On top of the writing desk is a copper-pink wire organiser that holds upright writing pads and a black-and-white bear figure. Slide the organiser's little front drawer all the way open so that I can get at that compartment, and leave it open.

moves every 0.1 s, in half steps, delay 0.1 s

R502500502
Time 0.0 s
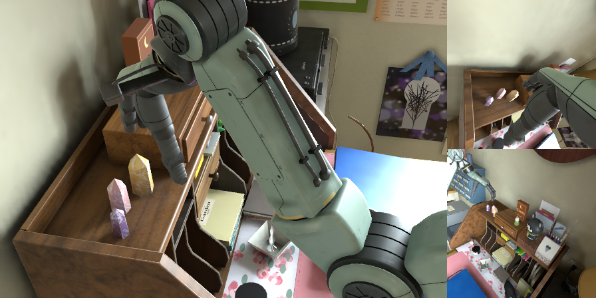C540 R474608384500600500447500585115t519487648i527625649m505626650r484626645e542618338

Rm500498500
Ri497500500m500477498r500488501
Ri495500500m501448482r500451492
Ri493500499m502435455r502430465
Rm502453450r503440438
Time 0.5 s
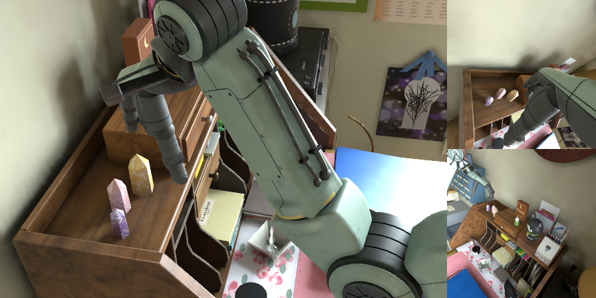C540 R474608384500600500447500585099t519487648i524624649m506586640r483592643e542618338

Rm502480464r504472445
Rr501494469
Rm500498492
Ri500501500m500499494
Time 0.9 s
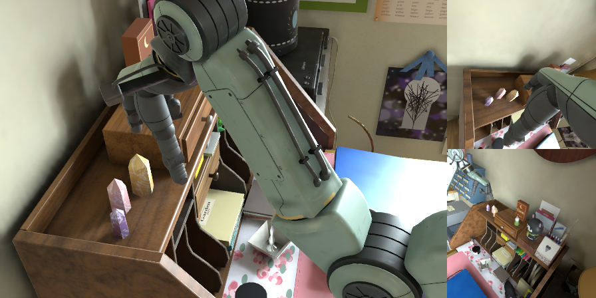C540 R474608384500600500447500585080t520487647i520621650m508553595r487548581e542618338

R512502512499504506500t500503501i500497500
R531508530497508517500t500507501i500494500
R551518553496512527500t500510501i500491500
R568522572495514531500t500511500i500490500
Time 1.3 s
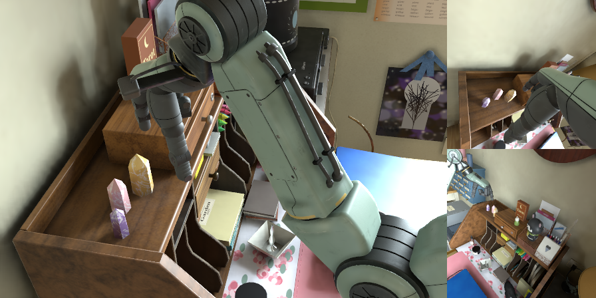C540 R477609388492600499450497587072t520492649i520616650m508552590r486548580e545621340

R573526582495514531500t500510500i500490500
R572528584495516531500t500510500i500489498
R565528581495516531500t500510500i500489492
R561528582495516531500t500510496i501490487
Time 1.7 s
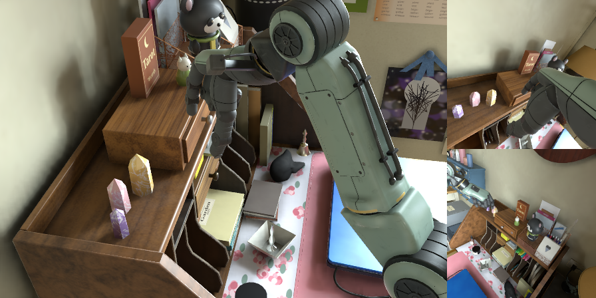C540 R492614406468595497462490592052t520505649i520601649m508552590r486548580e562632346

R560530584495516531500t500511488i501491483
R560532588495516533500t501510484i500497492
R558532588495516533500t502508484i501496494
R556530588497516531500
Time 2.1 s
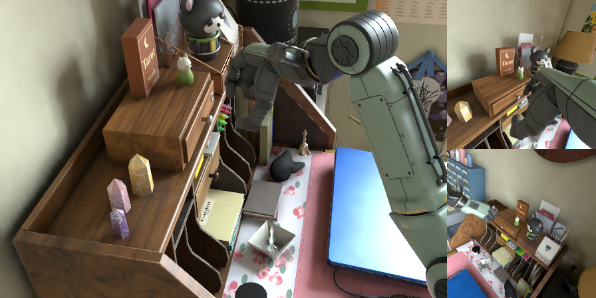C540 R504621424446584498476487596033t521519635i521591633m508552590r486548580e579640349

R550532589497516531500t500501499i500499500
R546532590497516533500t500505500i501496499m500500498r500500498
R542534591495516533500t500501499i500499499m500501500r500500499
R539534595495518531500t500501500i500500499
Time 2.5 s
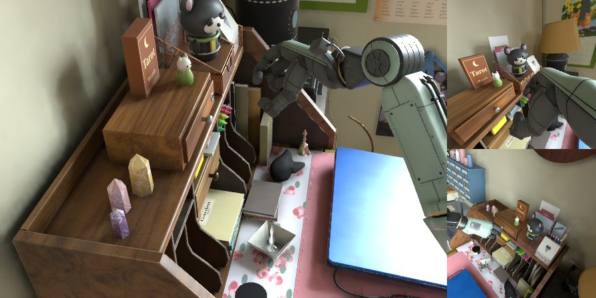C540 R514626444427568503491486599026t522524631i522587631m508552589r486548579e591643349

R535534596497518531500t500500499i500501500m500500501r500500501
R527534595497516531500
R517534597497516531500
R507532600497518531500
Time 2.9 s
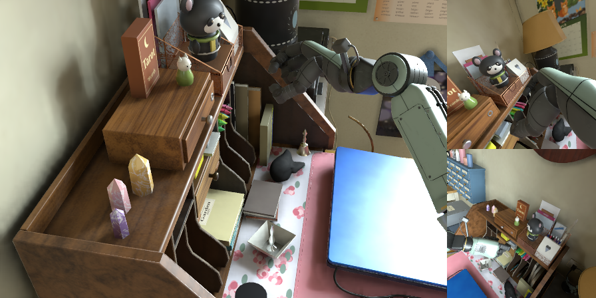C540 R521633465414549510505490599026t522525629i522588631m508552590r486548580e597642353

R494530590495518531500
R477526576495516531500
R466520554496516529500
R460512530497514523500
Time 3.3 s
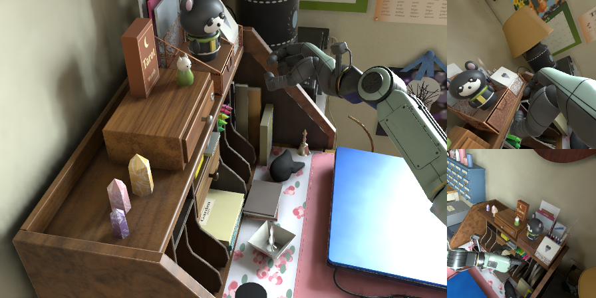C540 R519638484406528519519497598026t522525629i522588631m508552590r486548580e595637362

R468506513498510514500
R480502503
R492500501
hold
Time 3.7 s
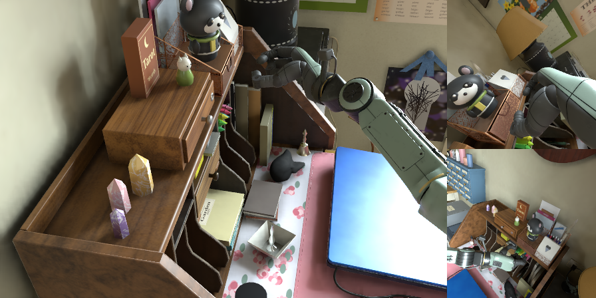C540 R513639487405519524524500597026t522525629i522588631m508552590r486548580e592634364

R498500500500500500500
hold
hold
hold
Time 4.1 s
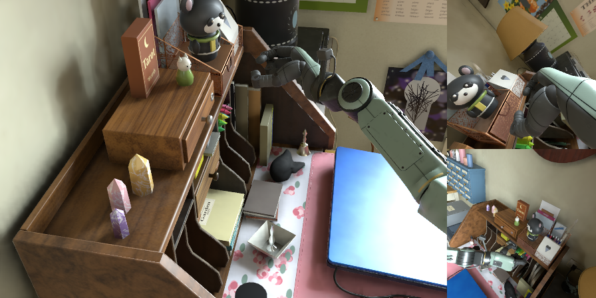C540 R513639487405519524524500597026t522525629i522588631m508552590r486548580e591634364

R480500499
R460500500
R452500501
R454502503
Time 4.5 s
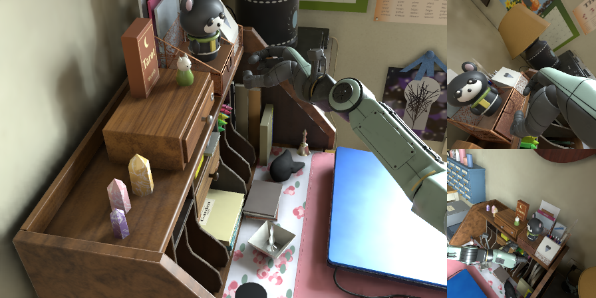C540 R508638487405519524524500597026t522525629i522588631m508552590r486548580e589633365

R466502503
R480500503
R488500504
R490498504
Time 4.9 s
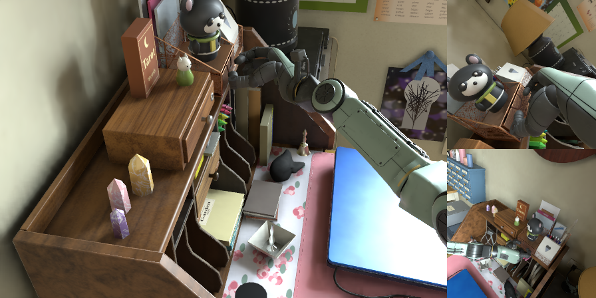C540 R501639488405519524524500597026t522525629i522588631m508552590r486548580e585630367

R492500501
R494502501
hold
R494500501
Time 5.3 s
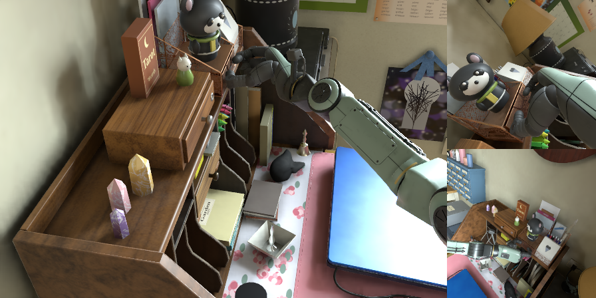C540 R500639488405519524524500597026t522525629i522588630m508552590r486548580e584629367

Rt501502500i500498500
Rt500505500i500495500
hold
R498500500t500504500i500495501
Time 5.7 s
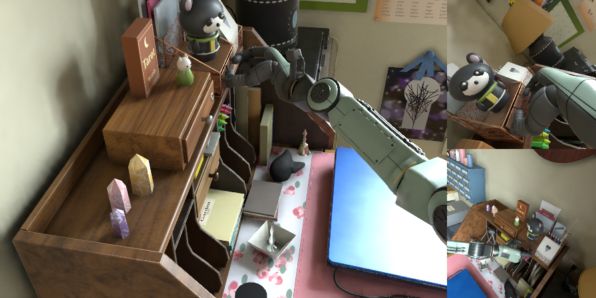C540 R499639488405519524525500597022t522527629i522585630m508552590r486548580e584629367

Ri500495501
Rt500502500
Rt500502500i500495500
Rt500503500i500495500
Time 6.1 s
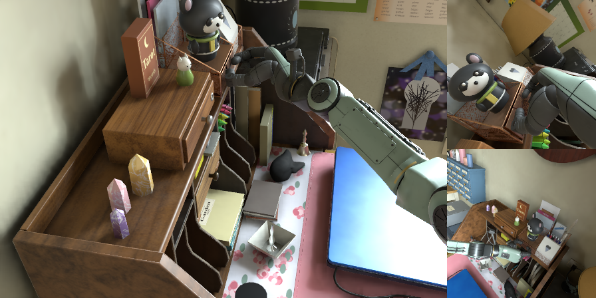C540 R499639489405519524525500597016t522531629i523580631m508552589r486548580e584629368

Rt500499500i500499500
Rt501501499i501498499m500500499r500500499
Rt501503498i501497498m500500496r500500496
hold
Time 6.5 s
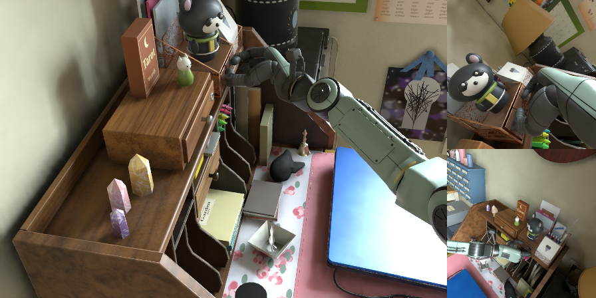C540 R499639489405519524525500597015t522531629i523579631m508552589r486548579e584629368

Ri500495499m500500496r500500496
Rm500500496r500500497
Rm500500496r500500497
Rm500500496r500501497
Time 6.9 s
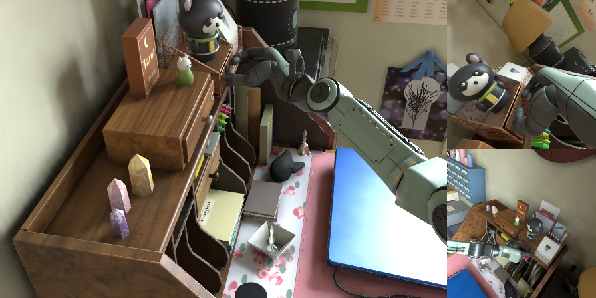C540 R499639489405519524525500597015t522532629i523579630m508552583r486548574e584629368

R504500499
R512500496m500501497r500501497
R519500495
R525500494
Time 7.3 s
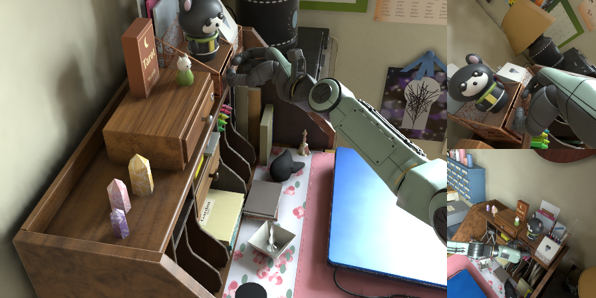C540 R500639488405519524525500597015t522532630i523578631m508553579r486549571e584629367

R531500491500500500500t500503498m500500499r500501499
R533500491
R535500493
R535498493
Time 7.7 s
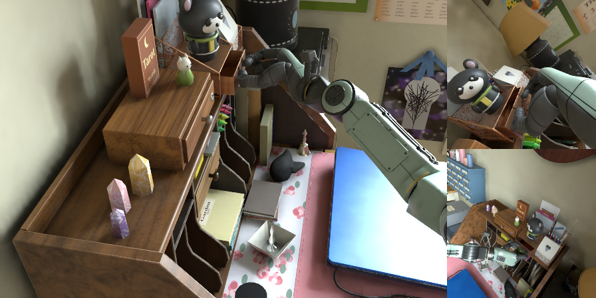C540 R507639487405519524525500597015t523532630i523578631m508553578r486550569e588633364

R535498493
R533498493
R531498493
R527498494
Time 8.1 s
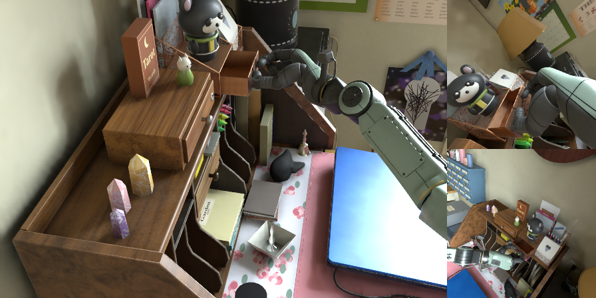C540 R514639485405519525525500597015t522532630i523578631m508553578r486550569e592636361

R519498495
R514498498
R510498498
R508498499
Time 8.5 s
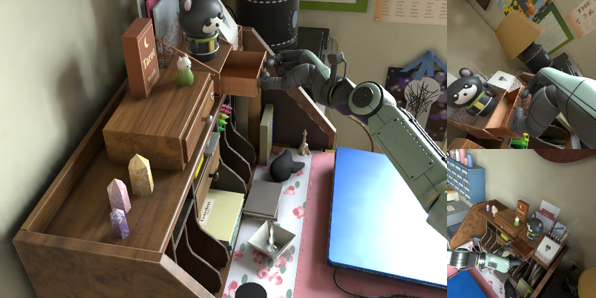C540 R518639484405519524525500597015t522532630i523578631m508553578r486550569e594638360

R508498499
hold
R504498499
hold
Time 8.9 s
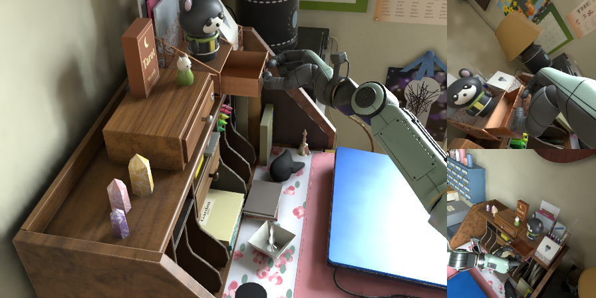C540 R519639484405519524525500597015t522532630i523578631m508553578r486550569e595638359

hold
Rt500502499i500498499
Rt500500501i500499500
Rt500499500i500501500
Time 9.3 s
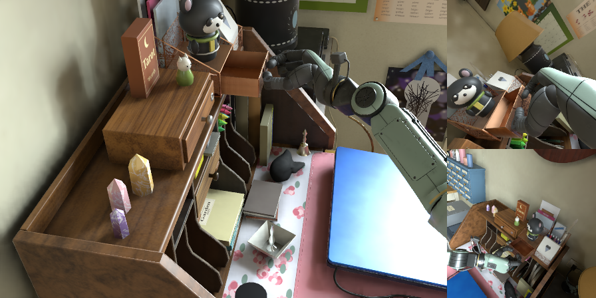C540 R519639484405519524525500597015t522532630i523578631m508553578r486550569e595638359

hold
Rt500498500i500502500
R502502500t500498500i500502500
Rt500495500i499505500m500500501r500500501
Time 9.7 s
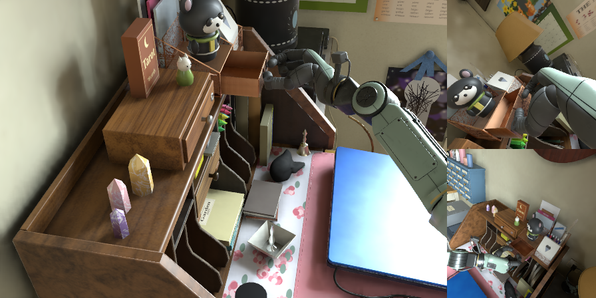C540 R519638484405519524525500597017t522530630i523580631m508553578r486550569e595638359

Rt500494499i499507499m500499506r500499505
Rt500497499m500500507r500499507
R500500500m500500507r500499507
Rm500500506r500499505
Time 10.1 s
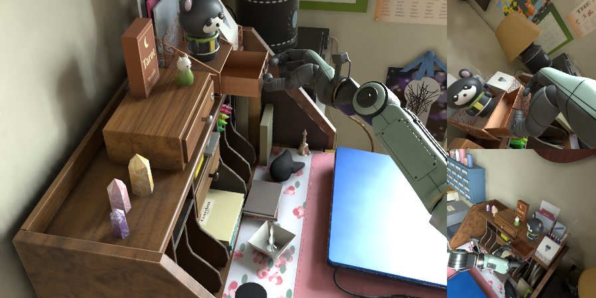C540 R519639484405519524525500597026t522525629i522587630m508553584r486549575e595638359

Rr500499503
R508500499t500497500i500503500
R520500497m500500501r500500501
R539498492t500497501i500503501
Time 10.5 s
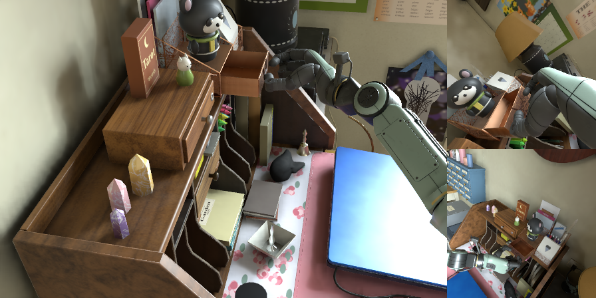C540 R520639484405519524525500597027t522524629i522589630m508552589r486548579e595639359

R557494487t496496507i498504507
R569490485t495493512i497507512
R573488485t498491515i498506514
R565486486t501494511i500502509
